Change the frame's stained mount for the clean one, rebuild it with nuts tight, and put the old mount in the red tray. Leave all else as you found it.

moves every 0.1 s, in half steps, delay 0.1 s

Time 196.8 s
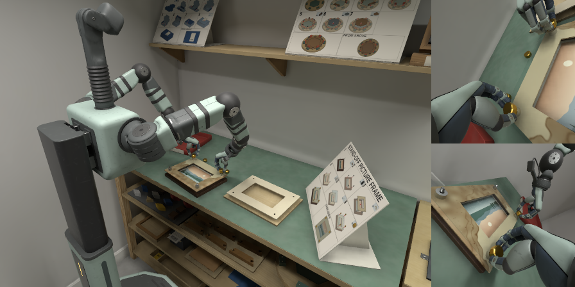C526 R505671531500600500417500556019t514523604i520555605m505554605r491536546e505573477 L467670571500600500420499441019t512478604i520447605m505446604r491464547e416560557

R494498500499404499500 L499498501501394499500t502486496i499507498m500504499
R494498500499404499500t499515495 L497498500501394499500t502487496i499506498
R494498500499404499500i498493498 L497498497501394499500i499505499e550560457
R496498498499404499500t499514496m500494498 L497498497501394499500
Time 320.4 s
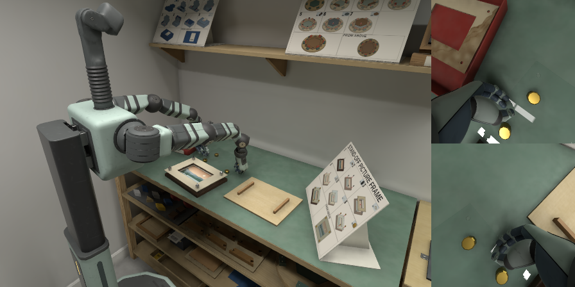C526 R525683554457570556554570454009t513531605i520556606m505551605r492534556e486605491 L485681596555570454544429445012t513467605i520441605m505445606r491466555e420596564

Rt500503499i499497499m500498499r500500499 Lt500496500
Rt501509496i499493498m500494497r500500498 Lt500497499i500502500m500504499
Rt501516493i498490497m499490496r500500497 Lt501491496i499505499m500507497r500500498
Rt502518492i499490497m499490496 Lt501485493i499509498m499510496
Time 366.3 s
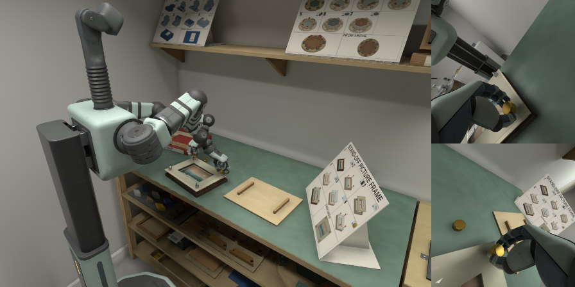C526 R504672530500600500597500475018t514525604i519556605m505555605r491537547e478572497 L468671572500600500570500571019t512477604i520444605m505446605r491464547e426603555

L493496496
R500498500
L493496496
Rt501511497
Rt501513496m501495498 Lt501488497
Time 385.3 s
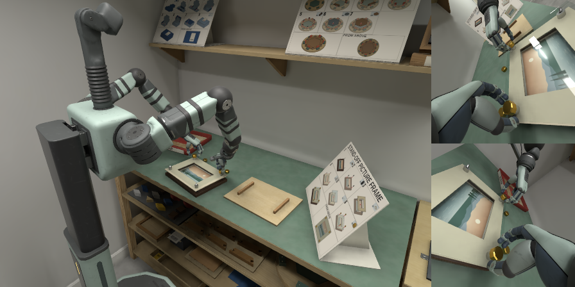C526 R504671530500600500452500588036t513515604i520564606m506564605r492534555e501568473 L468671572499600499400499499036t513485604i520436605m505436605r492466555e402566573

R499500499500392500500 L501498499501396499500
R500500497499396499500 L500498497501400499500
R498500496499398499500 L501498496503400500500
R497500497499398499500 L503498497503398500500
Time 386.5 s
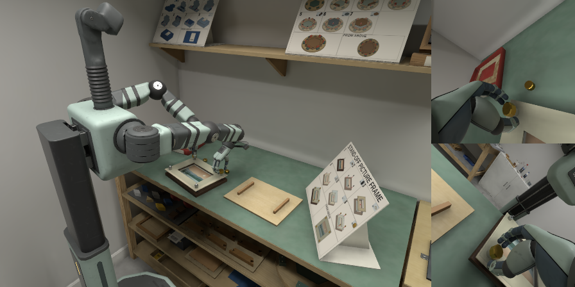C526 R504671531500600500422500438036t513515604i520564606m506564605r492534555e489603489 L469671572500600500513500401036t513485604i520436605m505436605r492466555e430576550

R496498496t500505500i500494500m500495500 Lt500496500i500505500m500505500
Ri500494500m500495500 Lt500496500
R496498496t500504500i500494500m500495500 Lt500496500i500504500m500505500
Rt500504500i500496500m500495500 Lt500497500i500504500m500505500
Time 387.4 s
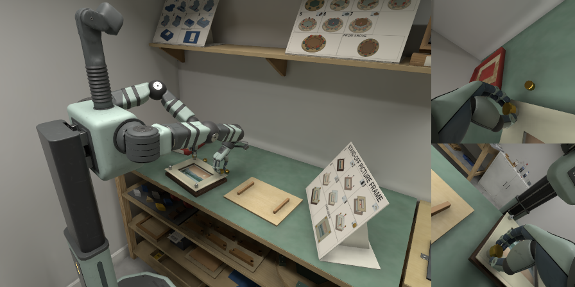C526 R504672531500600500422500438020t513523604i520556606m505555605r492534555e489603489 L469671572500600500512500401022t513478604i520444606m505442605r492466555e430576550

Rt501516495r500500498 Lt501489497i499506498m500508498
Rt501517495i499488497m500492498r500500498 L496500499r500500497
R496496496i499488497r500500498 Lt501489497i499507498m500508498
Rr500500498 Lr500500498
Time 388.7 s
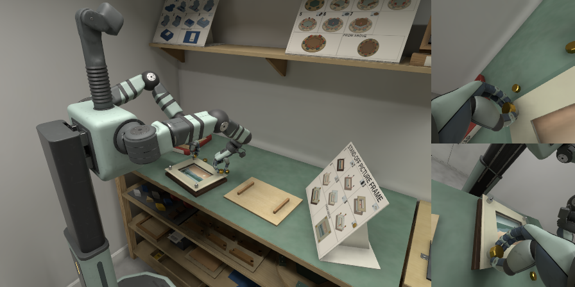C526 R504672531500600500402500521018t511523604i521553605m505553605r492536547e500581479 L469671571500600500437500423018t514477604i520447605m505446605r492465548e415565564

R494498500500608500500t504512497i498494498m500497499 L494500503500602500500t499485496i499506498m500507498r500499499
R494498500500608500500t505510498i498495499m500498500 L496500504500602500500t498486496
R496498499500608500500t505508498i499497499m500499500 L496500504500602500500t498487496i499505498
R496498499500608500500t505506499i499498499 L496500504499602499500t498488496m500506497
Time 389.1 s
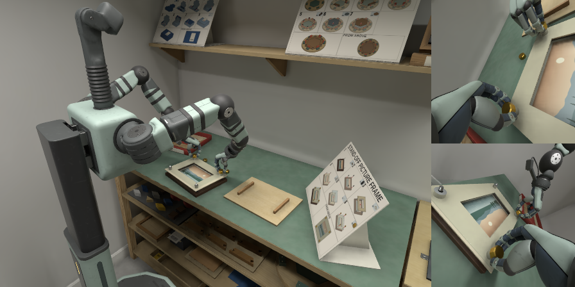C526 R504672531500600500449500586019t511522604i520553606m506554605r492536547e502567471 L468671571499600500401499487018t514477604i520446605m505446605r492464547e405564572

R496498499500608500500t505505499m500500499r500500501 L496500504499604499500
R494500500500608500500t505507499m500499499r500499502 L496500504500602500500t498486496
R497500500501604499500t503510498i499495499m500496499 L497500503500598500500t498484495i499508498m500508497
R500498500501594499500t501515496i499493498m499492497 L497498503500588500500m500509497
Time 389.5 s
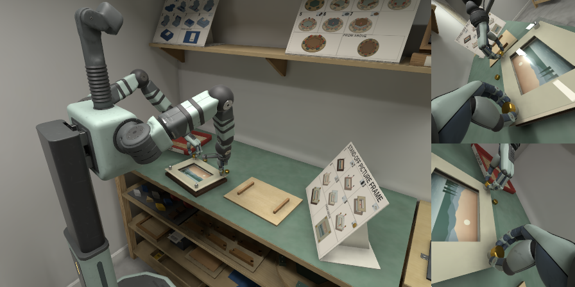C526 R504672530499600499526501596019t514523604i520553605m506556605r492535548e499562473 L468671571500600500418500558018t514476604i520446605m505445605r492464547e408571572

R500498500501558499500t501515495i499492498m499491497r500501499 L499498501500556500500
R501498499500522500500t500509498i499495499m499493498 Lt497485495
R500498497t501508498i500497499m500495498r500501498
Rt500509498i500496499
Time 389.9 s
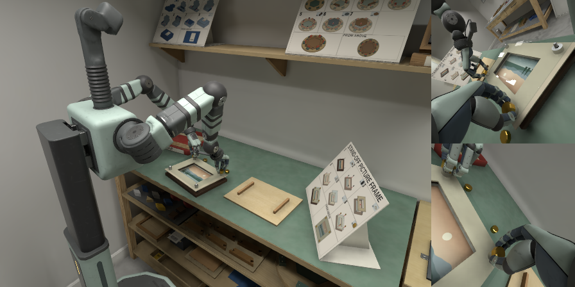C526 R504672531500600500558500581018t514523604i520553605m505555605r492536548e496561477 L468671572500600500442501581018t514476604i520445605m505445605r492464547e410575571

R500498497
Ri499496499m500494498
hold
Rt500508498
R500498497501504499500t499507498i499497499m500495498 L499498501500504500500
R500498497501522499500 L500500500500522500500
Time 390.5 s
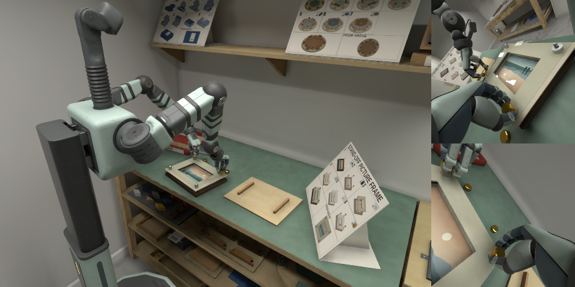C526 R504672531500600500561500580018t514523604i520553605m506556605r492536547e495561477 L468671572500600499444501583018t514475604i520445605m505445605r492464547e410575571

R503498497500540500500 L501500499501540501500
R503498497500550500500t500509498i499496499m500494498 L501498499501550501500t496485495m501510496
R501498496500550500500t501511497i499495499m499493498 L500498497500550500500
R500498497500530500500 L500500497500532500500
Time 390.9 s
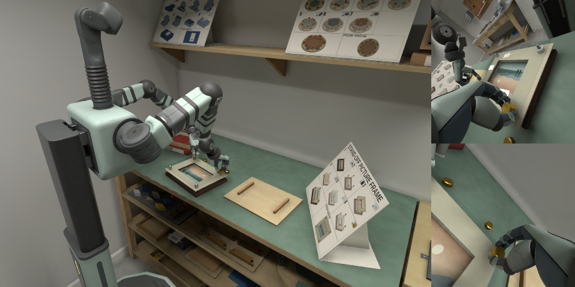C526 R504672531500600500582500558019t512523604i520553605m506556605r492536547e491563483 L468671572500600500472500596018t514476604i520445605m506445605r492464547e415582569

hold
R500498494499502499500t502510498i499497499m500495498 Lt495486495m499509496
Rt502508498
R501498496500500500500t502507498i500497499m500496498
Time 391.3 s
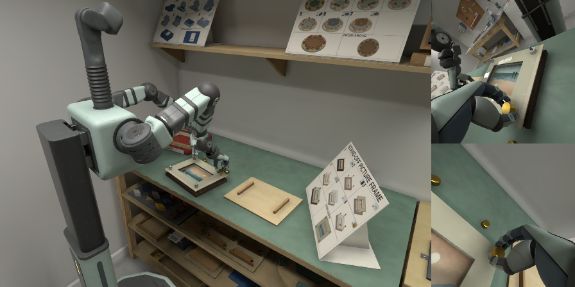C526 R504672531500600500584500554019t512523604i520553606m505556605r492536547e490564485 L468671572500600500476500597018t512476604i520446605m505445605r492464547e415583569

Rm500495498
Lt498485495m500509496
Rt501510498i499496499m499494498
R500498497500504500500t501513497i499495499m499493498 L500498497501504499500
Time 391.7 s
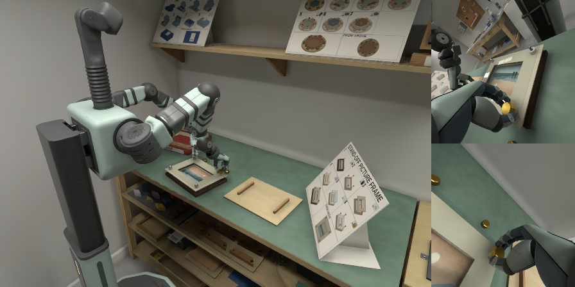C526 R504672531500600500585500553019t513523604i520553605m505556605r492536547e490564484 L468671572500600500476500597018t512476604i520446605m505445605r492464547e415583569

R501498496500522500500 L498498496501522499500
R501498496500540500500t501512497 L498498496500542500500
R501500496500548500500t501509498i499497499m500495498 L498498496500550500500
R500500494500548500500t501507498i499498499m500496498 L498498496500548500500
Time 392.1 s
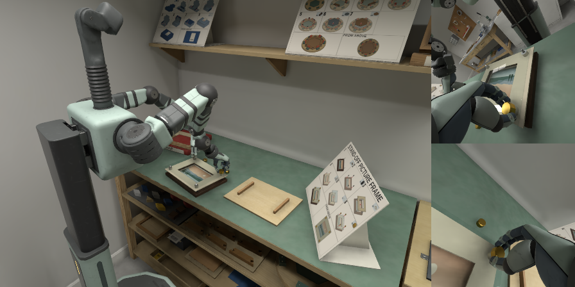C526 R504672531500600500595500532018t512523604i521552606m505555605r492536547e486566489 L468671572500600500501500600018t513477604i520446605m505445605r492464547e418589567

R500500494500532500500t502505499i499500500m500497499r500500501 L497498494500532500500
Rt503504499m500497499r500499502 L497498494
Rt503506499m500495499
Rt503507498i499498499
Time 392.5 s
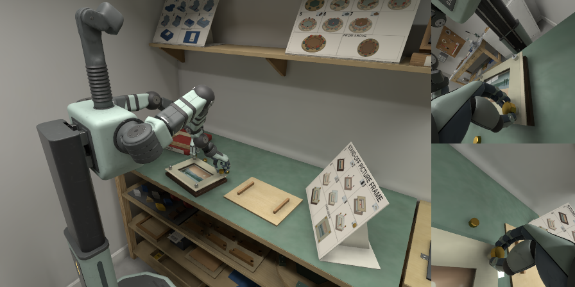C526 R505672531501600500598499518020t513522604i520553606m506555605r492535549e485568491 L468671572500600499515501599018t512477604i520446605m505446605r492464547e419593565

Rt502508498 Lt499483495
Rt502507499m499496499
Rt502510498i499496499m499495498r500500499
Rt503515496i499494498m499493497
Rt502511497i499495499m500494498 Lt499487497i499506498m500506498
Rt501503500i500498500m500498500 Lt500496499i500502499m500502499
Rt500499500i500501500m500501500r500500501 Lt500501500i500499500m500499500
Rt500499500
R498500496t500499500i500501500m500501500 Lt500501500i500499500m500499500
Rt500498500i500501500m500501500 Li500499500m500499500
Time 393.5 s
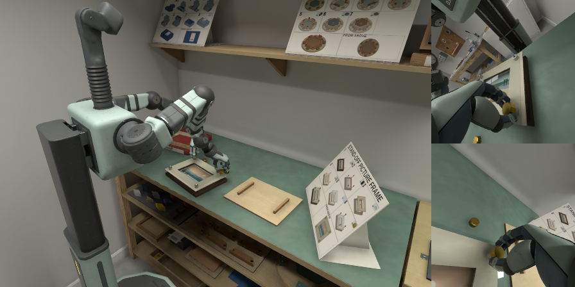C526 R505672530500600500598500518023t513521604i520555606m505557605r492535549e485568491 L468671572500600500515500599023t513480604i520444605m505444605r492464547e419593565

Rt500496500i499503500m500503500 Lt500503500i500497500m500497500
Rt500492500i499510500m500508500r500499502 L498498496t500507500i500493500m500492500r500501502
Rt500489500i499513499m500510500r500499504 Lt500510500i500491500m500490500r500502505
Rt500489500i500512499m500507500r500499505 Lt500507500m500493500r500502505
Ri500505500m500505500 Lt500502500r500501505
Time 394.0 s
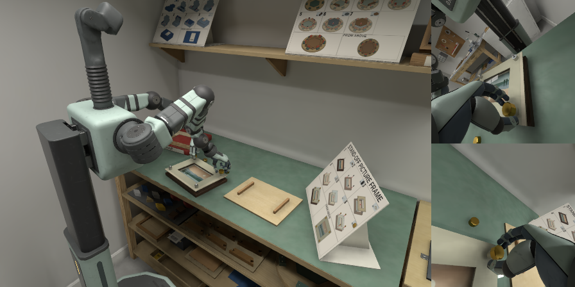C526 R505672530500600500598500518040t513513605i519566605m505565605r492534552e485568491 L468671572500600500515500599038t513487604i520436605m505436605r492466550e419593565

Ri500499501r500500503 Lr500500504
Rt500503500i500499500m500501500
Rt500505500m500499500
R499496499t501513499i500497499m500495499r500500499 L497494497500496500500
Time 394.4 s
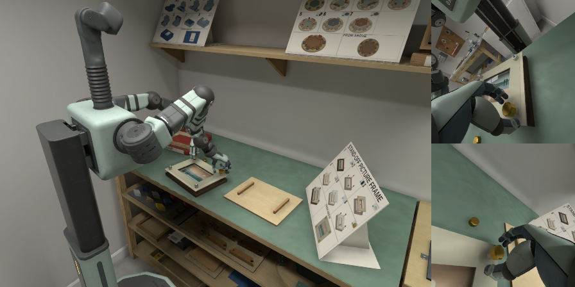C526 R505672530500600500598500518046t513509604i519567605m505567605r492534555e485568491 L468671572500600500515500599041t513487604i520434605m505434605r492466555e419593565

R499484499500494500500t501518497i500493499m500492498r500500497 L501474501501472501500
R501470501500488500500t501519496i500491499m500491498 L506456505503444500500
R506462514500480500500t499494501i500501501m500503501r500500502 L510458510501428499500
R509464528500474500500 L516474512500424500500
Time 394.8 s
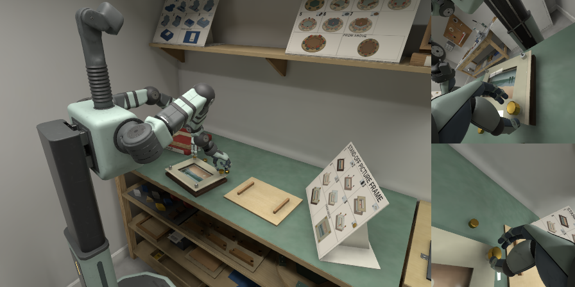C526 R505668531500600500597500524020t514527602i519560604m505559603r492534553e485563488 L470666573500600501487499599041t513487604i520434605m505434605r492466555e415581568

R515478539500464500500 L522486515500422500500
R520492546500458500500 L523494519501422499500e467468518
R521498550500456500500 L526498522501420499500e471476516
R520500552500458500500 L529498522501420499500e485482508
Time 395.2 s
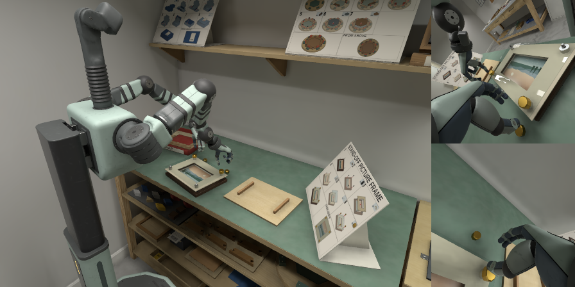C526 R509664540500600499587500550039t512514605i519565606m505565605r492534556e487562486 L474663577500600500434500575041t513487604i520434605m505434605r492466555e409573572

R517506543503458500500 L527498520501422499500
R512516534503460500500 L523502516501422499500
R510526521500468500500 L520510514501422499500
R506530511500476500500 L519520512501422499500
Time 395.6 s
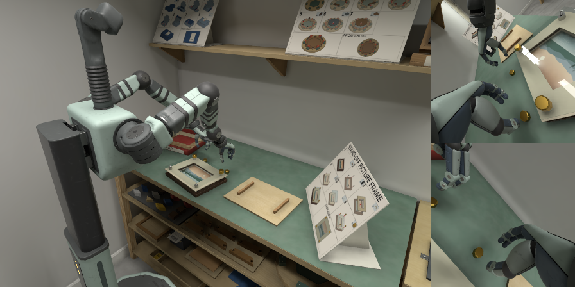C526 R512668550500600499566500575039t512513605i519565606m505565605r492534556e490566485 L481665582500600500402500518041t513487604i520434605m505434605r492466555e407569571

R502528504501482501500 L514530508501422499500
R500526497500486500500 L506538503501426499500
R498520496500488500500 L500534500501436499500
R497514497501490499500 L500524497501452499500
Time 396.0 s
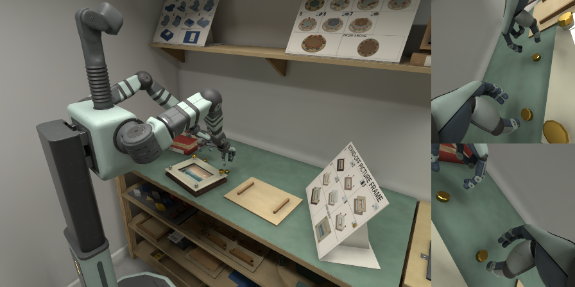C526 R513673551500600499558500581039t512513605i519565606m505565605r492534556e492571485 L483671583500600500405500469041t513487604i520434605m505434605r492466555e412571569

L500512497500474500500
R499500499
L499498499500498500500
L499498499
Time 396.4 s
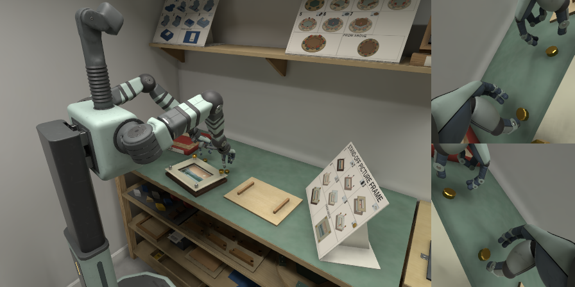C526 R513675551501600500555500583039t512513605i519565606m505565605r492534556e492571485 L483674584500600500411500453041t513487604i520434605m505434605r492466555e414572568

hold
hold
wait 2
R500500500 L498498496
hold
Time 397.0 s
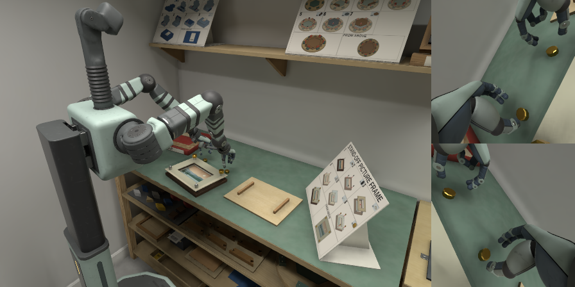C526 R513675551501600500555500583039t512513605i519565606m505565605r492534556e492571485 L483674583500600500412500453041t513487604i520434605m505434605r492466555e414572567

hold
hold
R497518500 L496518496
R497538503500500503500 L494538495
R499546501 L494544495
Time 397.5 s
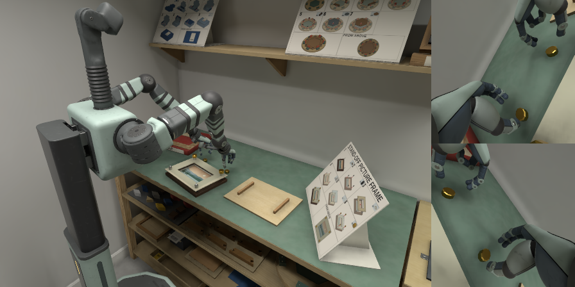C526 R513678551500600500555500583039t512513605i519565606m505565605r492534556e492575486 L482677583500600500412500453041t513487604i520434605m505434605r492466555e415575567

R499540501500500500500 L497540497501500499500
R499530499 L497530497
R497518497 L496520499
R497508497
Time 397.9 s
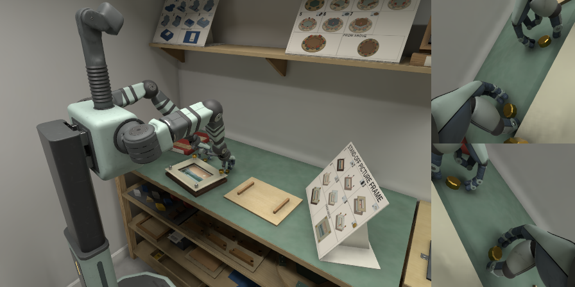C526 R513686552500600500555500583039t512513605i519565606m505565605r492534556e492581488 L482685583500600500412500453041t513487604i520434605m505434605r492466555e416581567

hold
Ri501501500
Rt501499500
hold
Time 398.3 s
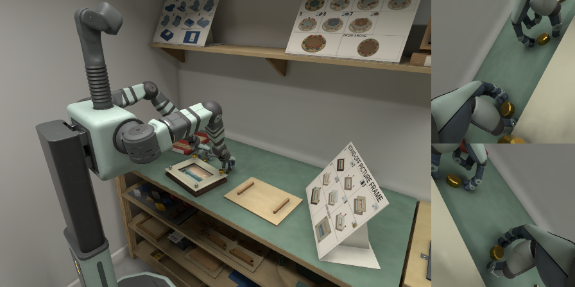C526 R513686552500600500555500583039t512513604i520565605m505565605r492534556e492581488 L482685583500600500412500453041t513487604i520434605m505434605r492466555e416581567

hold
Rt501504500i500496500m500497500 Lt500496500i500503500m501503500
R497502497t501507500i500493500m500493500 L500500500t500493500i500507500m501507500
Rt501511500i500489500m500490500 Lt500490500i500510500m500509500
R497500497t501504500i500498500m500499500 L499500501t500497500i500501500m500501500
Rt501511498i499495499m500496499r500500498 L500498503t501490498i499503499m500503499r500500499
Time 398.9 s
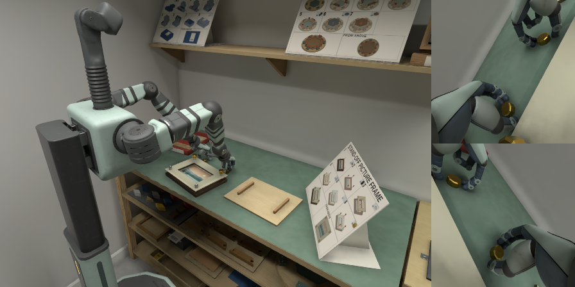C526 R513686552500600500555500583026t513519605i520558606m505558605r492534556e492581488 L482685583500600500412500453027t513482605i520442605m505441605r492466555e416581567

R500498497t501518495i499491497m500492497 Lt501483496i499507499m500507498r500500497
Rt501519494m500490497r500500497 Lt501482495i499509498m499509497
Rt501515496i499491498 Li499508498m499508498
R497492497r500500498 L497492497t501486496i499509498m500508498r500500498
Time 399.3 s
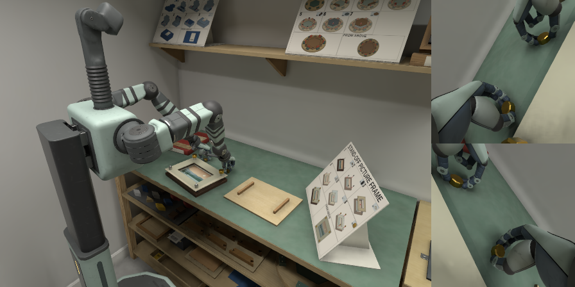C526 R513686552500600500555500583018t513525603i520556605m506556604r492534553e492581488 L482685584500600500412500453019t513475603i520444605m505443604r492466552e416581567

R497482497t501509498i499495499m499495499r500500498 L497484497i499508498r500500498
R497464497500492500500r500500498 L499466499500502500500i499508498m500508497r500500498
R497442497500484500500r500500498 L499446499500504500500r500500498e487466505
R497420494500478500500m500495498r500500498e511442471 L497424497500506500500e479448505
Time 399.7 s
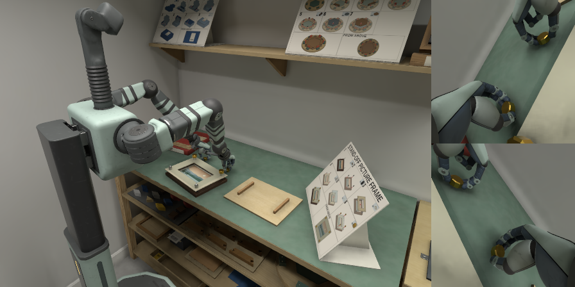C526 R513681552500600500552500585019t513524604i520555605m505556605r492534551e493575486 L482680583500600500411500454018t513475604i520445605m505444605r492466550e414576568

R493410487500472500500 L490414493500506500500r500499498e475436501
R478428474500462500500t502511497r500501498 L468426473500510500500e468438502
R465460456500452500500 L446452452501514501500e462446505
R450484436500444500500t501512496i499494498m500494498r500501498 L432478441501516501500
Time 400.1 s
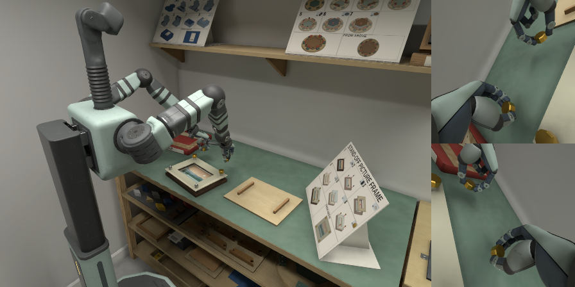C526 R510665548500600500530500596019t513524604i520555605m505556605r492535549e495562477 L478665579500600500408500460018t513475604i520445605m505444604r492465548e407562569

R440496424500440500500t501514496i499493498 L426494436500514500500t501485495r500499499
R435502417500438500500t501512496i499494498r500501499 L424500431499514501500
R434502416500438500500t501514496 L425500434499514501500
R435502417500440500500t501516495i499492498m500493497 L426502436500514500500
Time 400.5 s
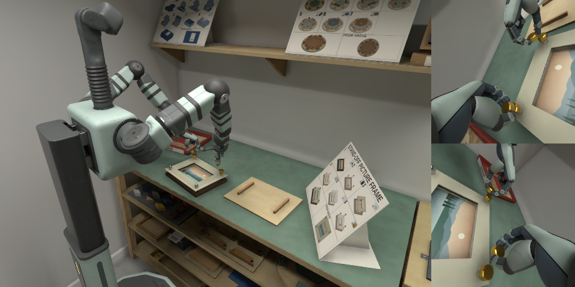C526 R497664532501600500485500599018t513524604i520555605m505556605r492536547e498556468 L462663565500600500404500471018t513475604i520445605m505444605r492464547e400556570

R435502420499440501500 L427502437500514500500
R441502425499444501500t501516495i499491498m500491497 L435500444499514501500
R449500435500452500500 L442500451499512501500e474506513
R456500445500460500500 L452502457500508500500e479510513
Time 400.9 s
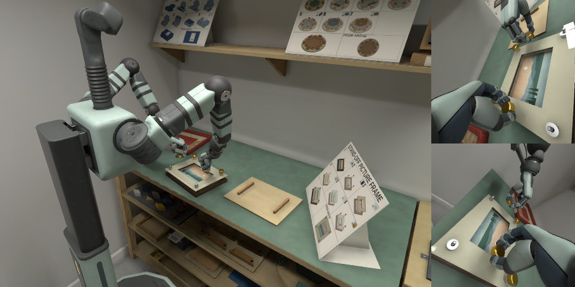C526 R483664514500600500442500582018t513524604i520555605m505555605r492536547e499554465 L446663551500600500402500481018t513475604i520445605m505444605r492464547e394555573

R463502454499466501500t501514496i499493498m500493498 L461500463500508500500e485508510
R472500465499474501500t501511497i499495499m500495499 L469500471e495504506
R479500472500480500500m500494498 L475500479499504501500
R488500486 L486500489
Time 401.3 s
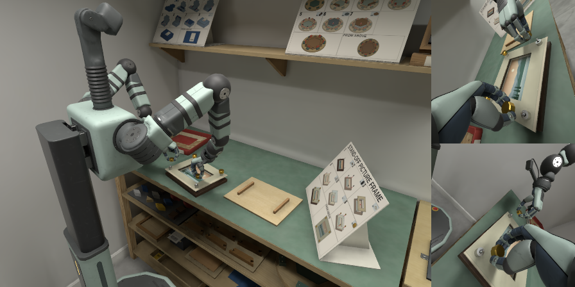C526 R477665506500600500428500569019t513524604i520555605m506556605r492536547e498553465 L440663546500600500401500485018t513475604i520445605m505444605r492464547e392556574

R494500495
hold
hold
hold
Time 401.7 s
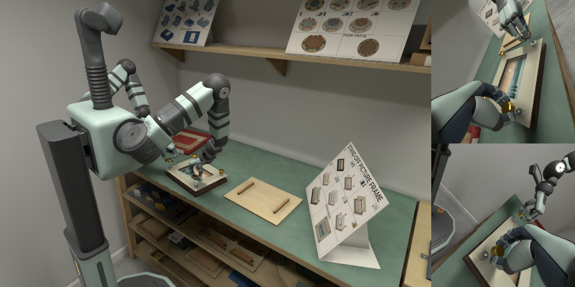C526 R476665505500600500426500567019t513524604i520555605m506556605r492536547e498553465 L439663545500600500401500486018t513475604i520445605m505444605r492464547e391556574

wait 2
R498508496500498500500 L497510497
R497518492 L496520496
R498520493 L496520499
R498516496 L499516499501500499500t500486496
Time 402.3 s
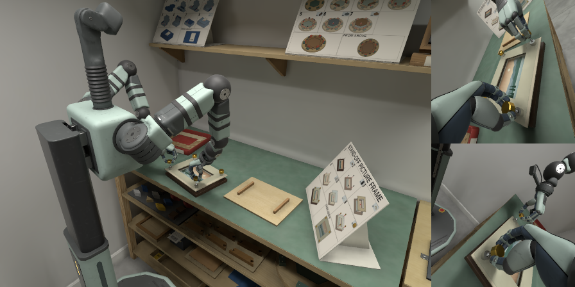C526 R475667504500600500425500566019t513524604i520555605m506556605r492536547e499555466 L439666545499600500401499486018t513475604i520445605m505444605r492464547e392560576

R499512499 L499512499
R499508499 L499508499
R499506499 L499506499
R499506499 L499506499
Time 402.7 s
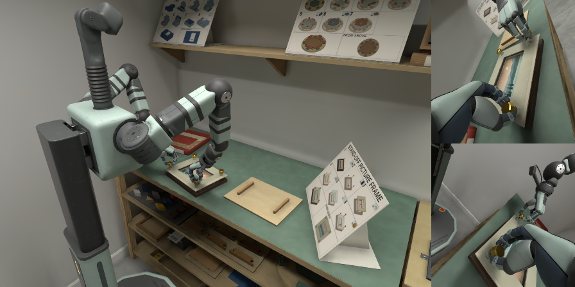C526 R476670504500600500425500566019t513524604i520555605m506556605r492536547e500557467 L439669545500600500401500486018t513475604i520445605m505444604r492464547e393563577

R499504499 L500504497
R499504499 L499504499
Rt501512496i499493498
Rt501511497i499494498m499494498
